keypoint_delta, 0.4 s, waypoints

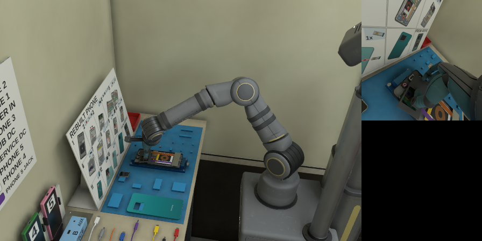R -105 898 1072, -12 99 -5, 2 5 100, 16, tips 14 19 90, 14 58 90, 6 37 57. Base. Camera 928, 2 57 82, 100 -3 0

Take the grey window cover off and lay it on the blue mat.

R500500500500499495500499504t500498501i500503501m500500504 B500500500
